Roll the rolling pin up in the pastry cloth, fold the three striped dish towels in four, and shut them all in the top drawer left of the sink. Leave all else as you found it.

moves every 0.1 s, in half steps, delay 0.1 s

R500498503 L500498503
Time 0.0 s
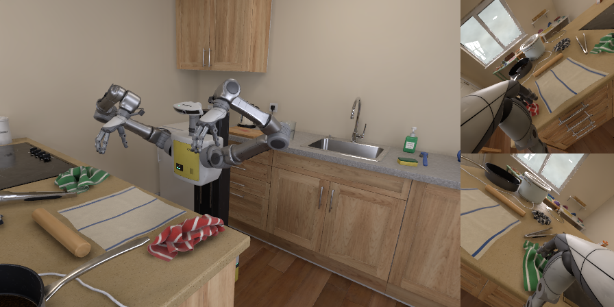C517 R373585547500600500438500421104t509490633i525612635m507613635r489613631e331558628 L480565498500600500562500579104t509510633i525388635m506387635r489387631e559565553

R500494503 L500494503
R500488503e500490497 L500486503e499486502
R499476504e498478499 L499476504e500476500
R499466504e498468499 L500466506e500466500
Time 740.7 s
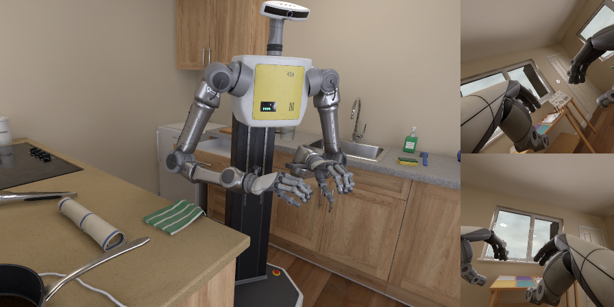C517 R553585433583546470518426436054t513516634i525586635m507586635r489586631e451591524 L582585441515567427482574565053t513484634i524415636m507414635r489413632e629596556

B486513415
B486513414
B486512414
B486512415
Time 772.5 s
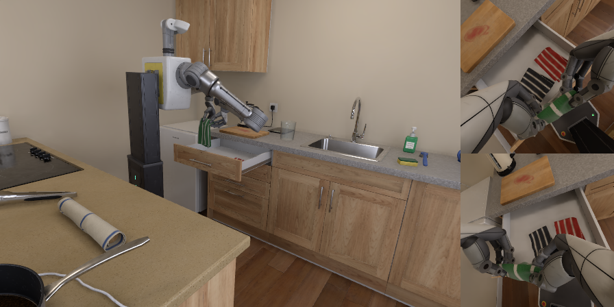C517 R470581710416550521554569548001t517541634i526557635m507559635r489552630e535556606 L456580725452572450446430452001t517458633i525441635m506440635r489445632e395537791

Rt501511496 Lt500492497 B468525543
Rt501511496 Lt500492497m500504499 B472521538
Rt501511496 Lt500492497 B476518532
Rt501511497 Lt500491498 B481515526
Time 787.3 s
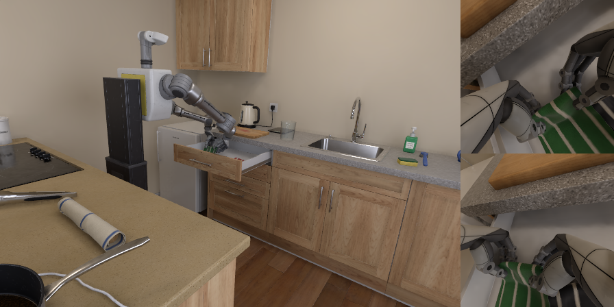C517 R478645778420559510551558564023t516532634i525570636m507571635r489570632e497573671 L461647791468582452450442436022t516468634i525430635m506430635r489432632e386563765

Ri500505500r500506500 Lt499505500r500493499
hold
R498498499 Lm500499500
hold
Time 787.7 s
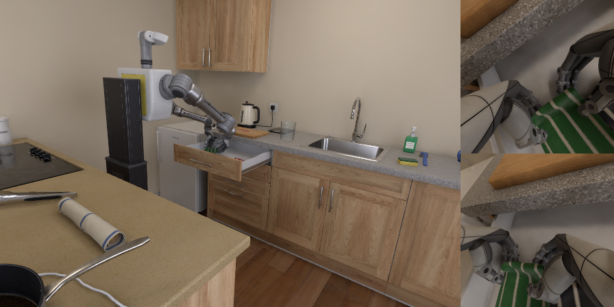C517 R478645778420559510551558564039t514523634i525578636m506578635r489578632e497573671 L461647791469582452449443436038t514477634i525422635m506422635r489421631e385563765

hold
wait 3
R505500504507500495500 L502498504505500497500
R509504508512500492500 L506498511511500494500
R512504508512500492500 L508498512513500491500
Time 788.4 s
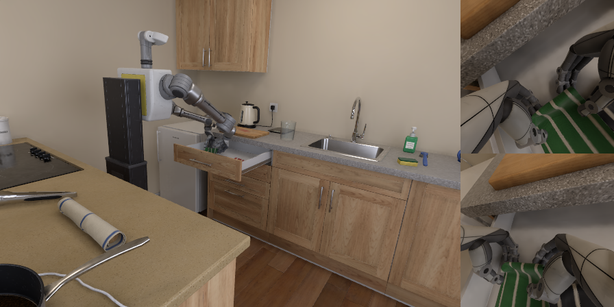C517 R478645779421560511551556565039t514523634i525578636m506578635r489579632e496573671 L462647792470583453449444435038t514476634i525422635m506422635r489421631e385563765

R510502506512500492500 L505498510512500489500
R506500505512500489500 L503498505511500491500e488502505
R503498503512500489500 L502498504511500491500
R502490501512500492500 L502488501512500489500
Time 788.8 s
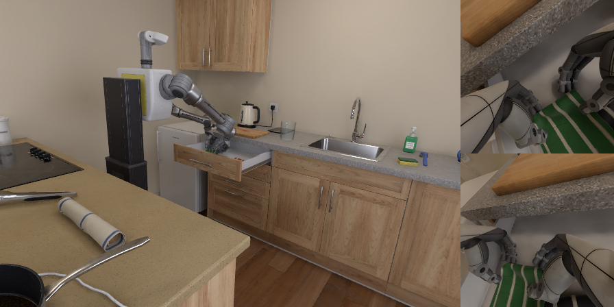C517 R481646781425564516554546570039t514523634i525578636m506578635r489579632e496575669 L464648795475588460445453430038t514476634i525422635m506422635r489421631e381564767

R500480500512500492500 L498480499511500491500
R498470499512502492500 L497466497511500491500
R498462496509502492500 L497458495509500492500
R497458495505500494500 L495456493
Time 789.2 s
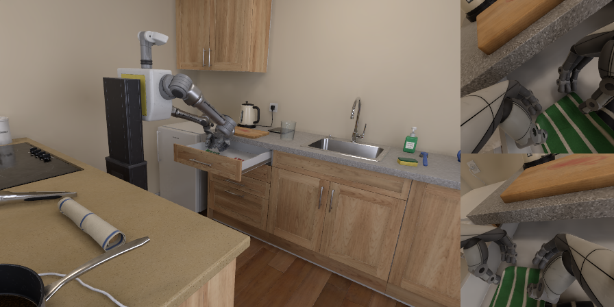C517 R482643782429567522557536573039t514523634i525578636m506578635r489579632e498576665 L464644796482593468442464427038t514476634i525422635m506422635r489421631e374565770

R495460490500498497500 L494458492
R494462482496498499500e522480490 L492458485e493480515
R492460472496498499500 L488456477497500503500
R490456462496498499500 L483454467
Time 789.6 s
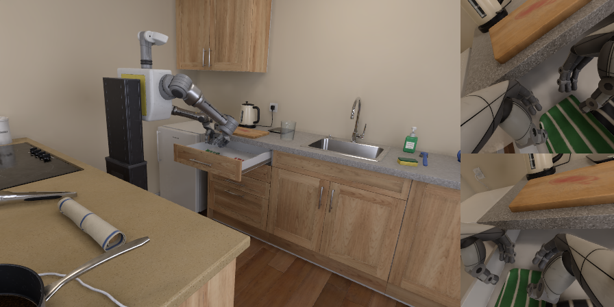C517 R481635780431569522558534574039t514523634i525578636m506578635r489579632e502575661 L463635794484594470442466426038t514476634i525422635m506422635r489421631e369562774

R488454455494496500500 L480452462496500502500
R483452449494496500500 L477450456495500503500
R483454449494498500500 L478452455
R489470467 L485470468
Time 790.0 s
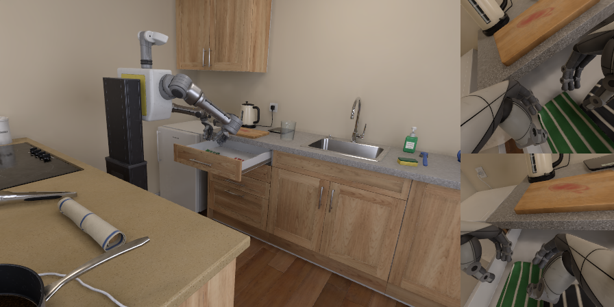C517 R479625771432571519558536573039t514523634i525578636m506578635r489579632e508572653 L459625786482593469442464426038t514476634i525422635m506422635r489421631e364559777

R495488488497498500500 L493488486
L498498499
R500500500
hold
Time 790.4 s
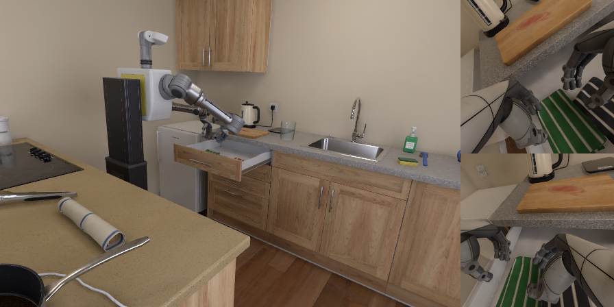C517 R478622767432571517558537573039t514523634i525578636m506578635r489579632e510571650 L458621783481593468443463427038t514476634i525422635m506422635r489421631e362558778

hold
R497496497
hold
L500498500
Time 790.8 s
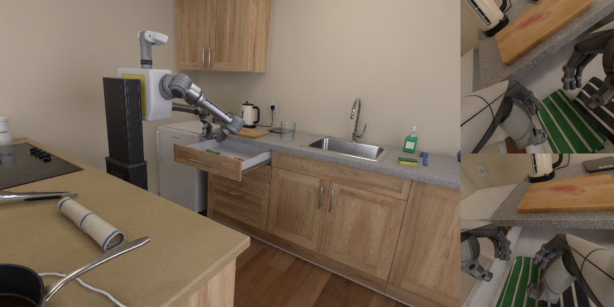C517 R478622767432571517557537573039t514523634i525578636m506578635r489579632e510571650 L458621783481593468443463427038t514476634i525422635m506422635r489421631e362558778

hold
hold
hold
R517470478501504493500t499497500i500503500m500504500r500503500 L461472493508502494500
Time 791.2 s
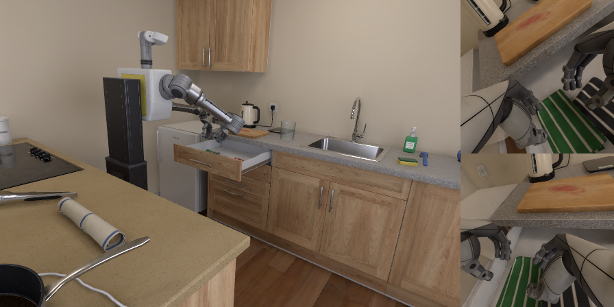C517 R478622767432571517557538573039t514523634i525578636m506578635r489579632e510571650 L458621783481593468443463427038t514476634i525422635m506422635r489421631e362558778

R535446456502508483500t499494500i500507500m500507500r500507500 L423446489517506486500
R540436445501510480500t498491500i500510500m500510500r500510500 L403436487522508484500e385480523
R538438443501510480500t498490500i500511500m500510500r500511500 L405440487522508484500e392476515
R543442444501510480500t498489500i500511500m500510500r500511500 L414446489520508486500
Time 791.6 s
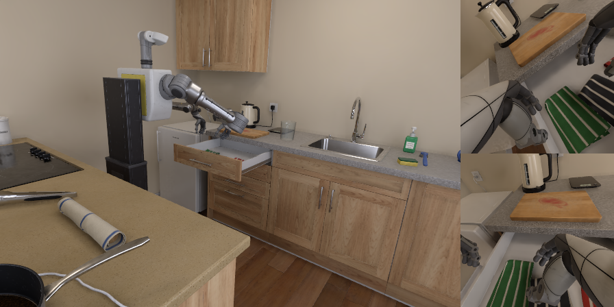C517 R486611758442578522566530569056t513515634i525587636m506587635r489588632e515567642 L443611782490598481437479426038t514476634i525422635m506422635r489421631e345556782

R546448444500508482500t498489500i500510500m500511500r500510500e529464454 L423450491520508486500
R546454444500508482500t498490500i500509500m500510500r500509500e528462453 L431456491520510486500
R544456443501510480500 L440464490520510486500
R542460439501510480500 L453472491520508486500
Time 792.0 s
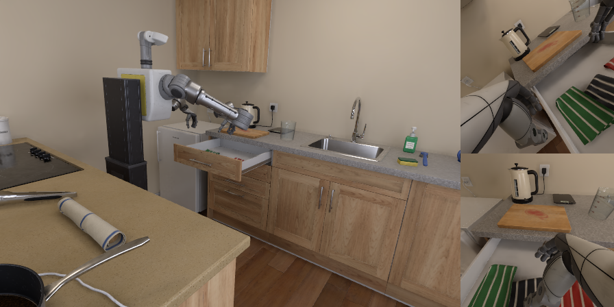C517 R496601747455586526574519565082t511502634i525600636m507600635r489600632e520560631 L428601781501600497430498428038t514476634i525422635m506422635r489421631e324552782

R545464439500510482500 L465480491520506486500
R545472439496514483500 L481490494513506491500
R548478438495518485500 L494498498507504495500
R549480437493520486500e510470455
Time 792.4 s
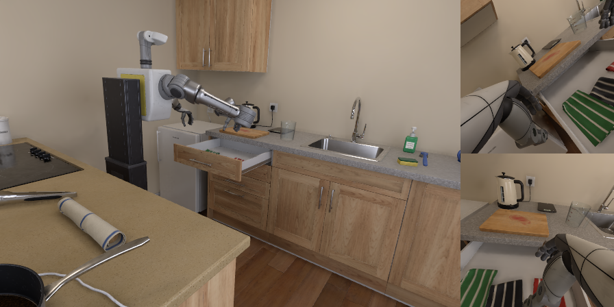C517 R506594734470591529582508557085t510500634i525601636m507602635r489602632e523555619 L422597780510599509427513432038t514476634i525422635m506422635r489421631e312552779

R549480434494522489500e508466460 L498500499501500498500
R548480433494522489500e507466458
R548482433492522488500
R549482431492524488500
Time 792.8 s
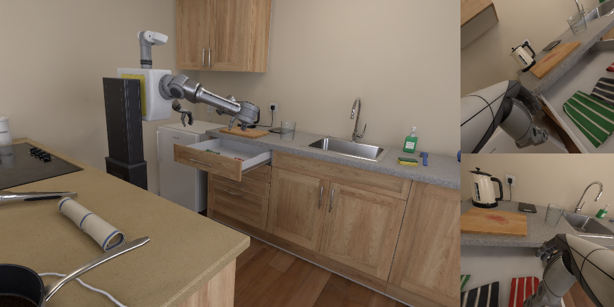C517 R517590720483594529590503543085t510500634i525601636m506602635r489602632e525548609 L422598780510599510428514433038t514476634i525422635m506422635r489421631e311553778

R549484431492524488500
R549486428492524488500
R549488428492524488500
R546490429491522489500e499464462
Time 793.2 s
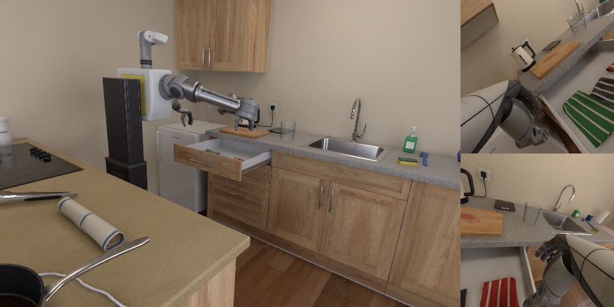C517 R528587705496596526596496526085t510500634i525601636m506602635r489602632e525542599 L422598780510599510428514433038t514476634i525422635m506422635r489421631e311553778

R546490429492522488500e497462463
R546490429492524488500
R543492429494524489500
R540494429492524491500
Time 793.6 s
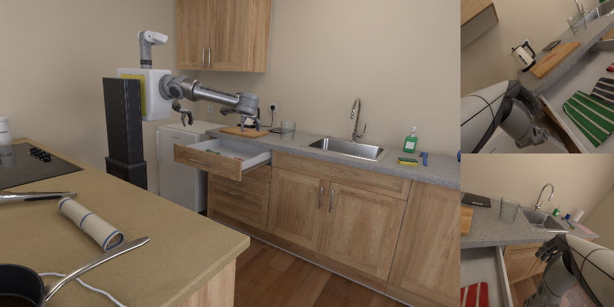C517 R539585690508597521599489510085t510500634i525601636m506602635r489602632e524534590 L422598780510599510428514433038t514476634i525422635m506422635r489421631e311553779

R540496429491526495500
R539496428491528498500
R537496426491528498500
R536496425491528498500e493462478
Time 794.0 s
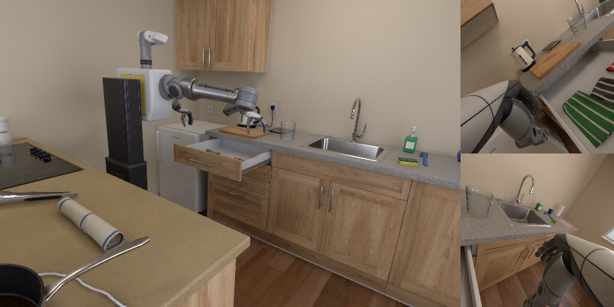C517 R548585674515598513599486492085t510500634i525601636m506602635r489602632e521527582 L423598780510599510428514433038t514476634i525422635m506422635r489421631e311553779

R533496425491528498500
R533496422490528499500
R531496421490528499500
R530496423491528498500
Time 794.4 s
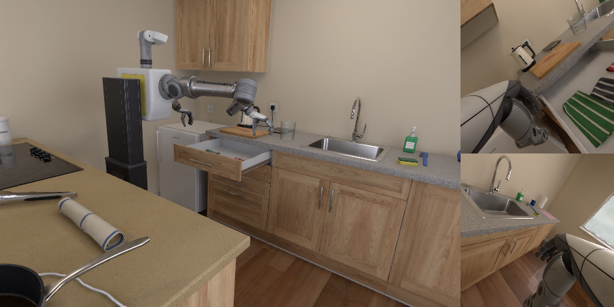C517 R556584658517598504595485472085t510500634i525601636m506602635r489602632e519519577 L423598780510599510428514433038t514476634i525422635m506422635r489421631e311553778

R528496421491528498500
R527496420491528498500
R525496419493528499500
R524498417492528501500 L497498500
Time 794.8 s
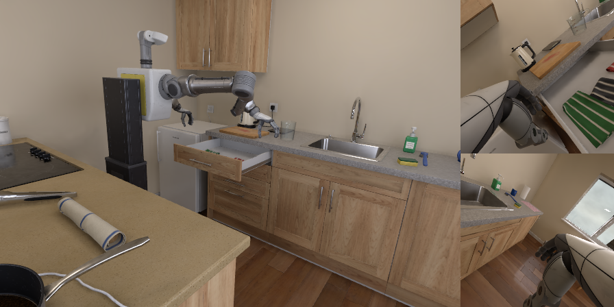C517 R562584640518598495587482454085t510500634i525601636m506602635r489602632e516510572 L423598780510599510428514433038t514476634i525422635m506422635r489421631e311553778

R521496423490526499500
R512496452494516498500
R503498481
hold
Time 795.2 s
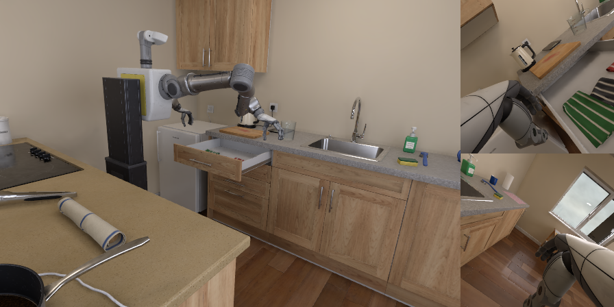C517 R566584627517598488579479443085t510500634i525601636m506602635r489602632e514503570 L423598780510599510428514433038t514476634i525422635m506422635r489421631e311553778

hold
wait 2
R496498502
L496500502
hold
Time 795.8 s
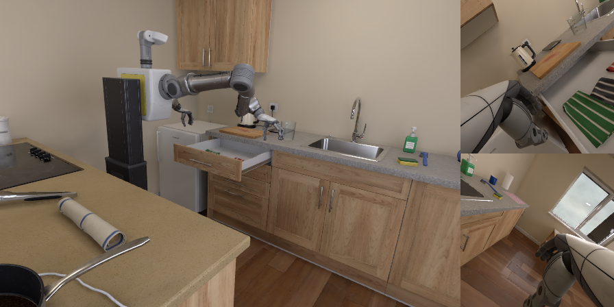C517 R566584627517598488579479443085t510500634i525601636m506602635r489602632e514503570 L423598780510599510428514433038t514476634i525422635m506422635r489421631e312553778

hold
hold
B500500499
B501500494
B502500487
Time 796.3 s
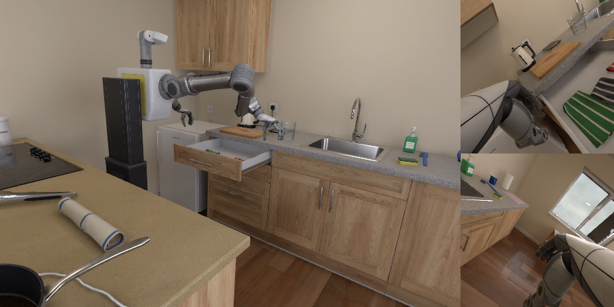C517 R566584627517598488579479442085t510500634i525601636m506602635r489602632e514503570 L423598780510599510427514433038t514476634i525422635m506422635r489421631e311552778

R497498500 B504499481
B505499474
B506499468
B507499461
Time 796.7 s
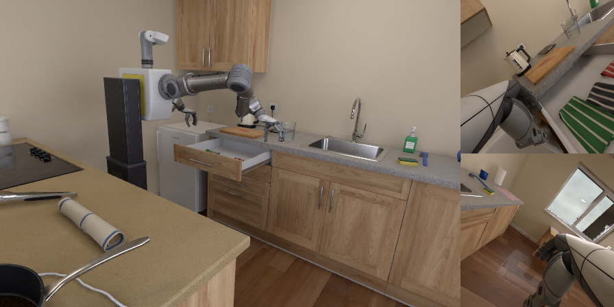C517 R566584616516598487575479437085t510500634i525601636m506602635r489602632e511503564 L433598778511599509423514438038t514476634i525422635m506422635r489421631e320552783

B508499455
B509499450
B510498445
B511498439
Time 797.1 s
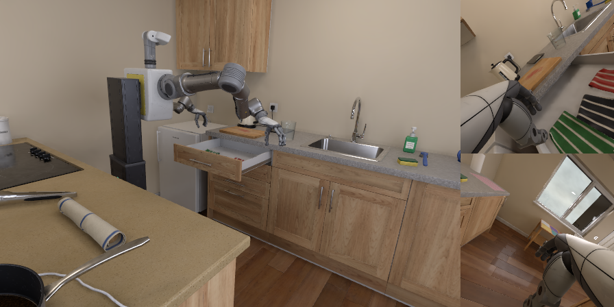C517 R563584592514598485566479428085t510500634i525601636m506602635r489602632e502503549 L454598771512599507415514449038t514476634i525422635m506422635r489421631e341552791

B512498434
B512497430
B513497427
B514497423
